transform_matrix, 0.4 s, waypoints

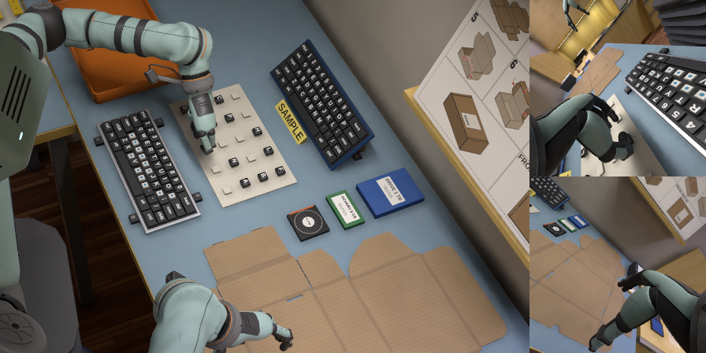R 445 -260 202, 0 0 -100, 100 0 0, 81, tips 13 -10 103, 18 89 104, 3 90 105. L 490 254 37, 0 -1 -100, -18 98 -1, 12, tips 14 -22 91, 14 -57 92, 6 -37 61. Base. Camera 238 -795 1393, 21 56 -80, 96 -26 7
right matrix: 0.000 1.000 -0.004 0.445 1.000 0.000 0.001 -0.260 0.001 -0.004 -1.000 0.202; gripper: 0.081; thumb: 0.013 -0.010 0.103; index: 0.018 0.089 0.104; middle: 0.003 0.090 0.105
left matrix: -0.984 -0.176 0.001 0.490 -0.176 0.984 -0.007 0.254 0.000 -0.007 -1.000 0.037; gripper: 0.012; thumb: 0.014 -0.022 0.091; index: 0.014 -0.057 0.092; middle: 0.006 -0.037 0.061
base: 0.000 0.000 0.000

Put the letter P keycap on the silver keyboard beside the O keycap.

left matrix: -0.984 -0.177 0.005 0.560 -0.177 0.984 -0.001 0.321 -0.005 -0.002 -1.000 0.028; thumb: 0.014 -0.021 0.090; index: 0.014 -0.057 0.091; middle: 0.006 -0.036 0.062
